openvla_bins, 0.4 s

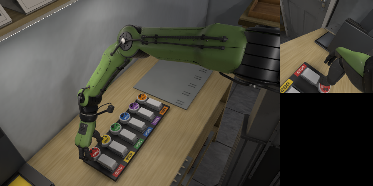R -175 224 928, 19 69 70, -44 70 -57, 51, tips 15 14 124, 23 79 126, 6 80 126, -10 40 66. Base. Camera 918, -5 -72 -70

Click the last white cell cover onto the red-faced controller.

123 119 122 125 127 123 135 128 128 128 128 128 128 128 128 128 128 128 128 128 128 128
